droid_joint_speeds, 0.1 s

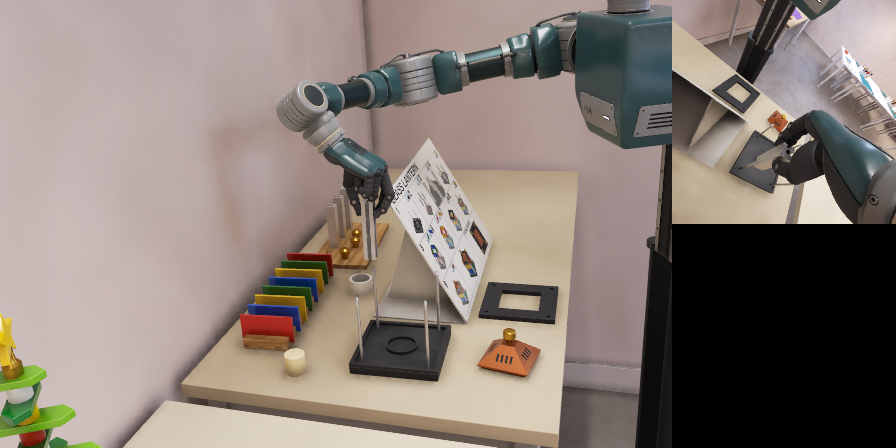R joints 81 15 -78 62 113 -105 -106, 531 7 265, 0 1 -100, -92 39 0, 17, tips 15 29 124, 24 61 126, 6 63 125, -10 43 56, -22 42 51. Torso joints 815. Base. Camera 676 1216 714, -6 -93 -36, -99 10 -9

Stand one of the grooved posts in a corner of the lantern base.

[-0.07, 0.03, -0.01, 0.04, -0.03, 0.09, 0.15, 0.97, 0.000, 0.000, 0.000, 0.000, 0.000, 0.000, 0.000, 0.000, 0.000, 0.000, 0.000, 0.000, 0.000, 0.000, 0.000, 0.000, 0.000, 0.000, 0.00]
